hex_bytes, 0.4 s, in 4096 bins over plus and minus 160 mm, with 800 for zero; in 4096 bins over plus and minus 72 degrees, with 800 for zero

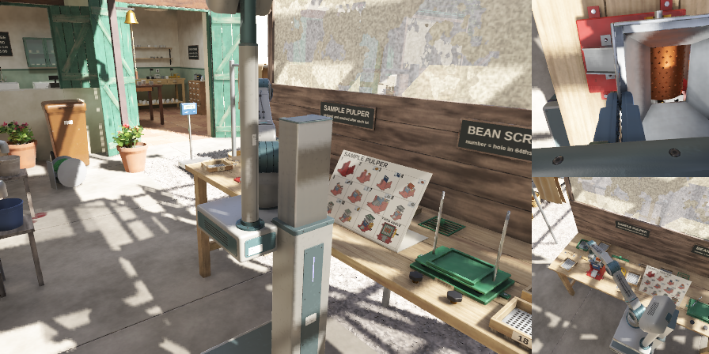R -58 417 1908, 0 100 2, 82 -1 57, 3. Base. Camera 652, 0 31 95, 100 0 0

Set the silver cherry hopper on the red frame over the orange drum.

80A80082B800800800FFC800800800
